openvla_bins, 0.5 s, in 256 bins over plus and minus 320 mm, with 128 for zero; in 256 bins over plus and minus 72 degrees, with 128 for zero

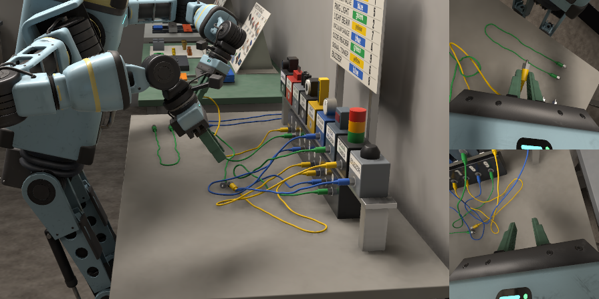R -13 6 1349, 55 77 32, 10 32 -94, 33. L -81 -165 1970, -49 87 3, -46 -29 84, 13. Base. Camera 649, 0 -94 -33

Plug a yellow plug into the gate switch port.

128 128 128 128 128 128 76 145 125 130 129 50 101 0 128 128 128
